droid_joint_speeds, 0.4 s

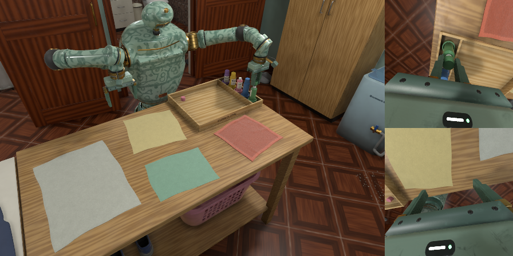R joints 157 68 -119 119 -106 120 -172, 436 -325 180, -1 0 -100, 0 -100 0, 110. L joints 127 51 -100 81 142 -120 71, 596 352 145, 1 0 -100, 1 -100 0, 26. Torso joints 167. Base. Camera 1393 -556 795, -65 41 -64, 53 85 0

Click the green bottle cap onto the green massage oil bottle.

[0.00, 0.00, 0.00, 0.00, 0.00, 0.00, 0.00, 0.00, -0.05, 0.01, 0.01, 0.01, -0.05, 0.05, -0.02, 1.00, 0.000, 0.000, 0.000, 0.000]
